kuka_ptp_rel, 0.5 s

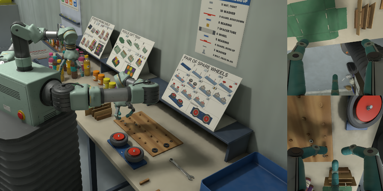R joints 90 49 -100 118 -124 97 93, 434 -229 89, 0 0 -100, -60 80 0, 37, tips 0 -29 134, 22 13 133, -21 12 133. L joints 108 40 -95 104 -113 114 -64, 479 192 250, 0 0 -100, 0 -100 0, 142, tips 0 82 147, 71 -41 147, -71 -41 147. Torso joints 411. Base. Camera -640 -1026 923, 76 46 -46, 54 -84 4

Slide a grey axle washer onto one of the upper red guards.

R: PTP_REL {A1 0.11, A2 -5.79, A3 -0.26, A4 -8.67, A5 2.11, A6 -0.90, A7 -9.00}
R: GRIP(29.5)
R: SET_thumb({thumb_x 0.0, thumb_y 3.3, thumb_z -0.4})
R: SET_index({index_x -0.6, index_y -0.8, index_z -0.2})
R: SET_middle({middle_x 1.3, middle_y -0.5, middle_z 0.4})
